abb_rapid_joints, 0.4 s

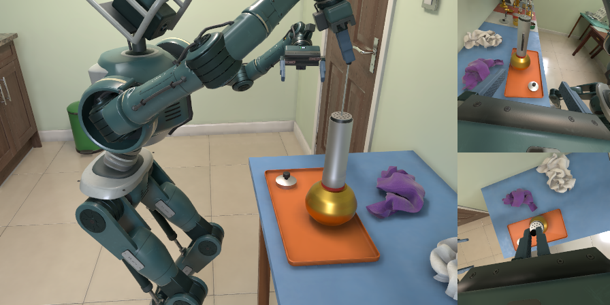R joints 121 15 -79 56 -87 103 33, 567 -99 447, 38 7 -92, 17 -99 0, 12. L joints 53 49 -18 96 -64 89 -41, 468 201 300, 9 -89 -45, -99 -11 1, 110. Torso joints 320. Base. Camera 483 -1000 672, -18 86 -47, 98 20 -2
T_ROB_R: MoveAbsJ [121.3,15.0,-79.0,55.9,-87.0,103.3,33.5], vmax, fine, tool0;
T_ROB_R: g_MoveTo 11.6;
T_ROB_L: MoveAbsJ [53.0,48.8,-18.2,96.4,-64.0,88.8,-41.1], vmax, fine, tool0;
T_ROB_L: g_MoveTo 110.0;
Set_torso [319.7];
Set_base [0.0,0.0,0.0];

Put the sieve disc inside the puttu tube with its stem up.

T_ROB_R: MoveAbsJ [119.4,17.0,-79.3,60.6,-87.3,101.8,35.8], vmax, fine, tool0;
T_ROB_R: g_MoveTo 0.3;
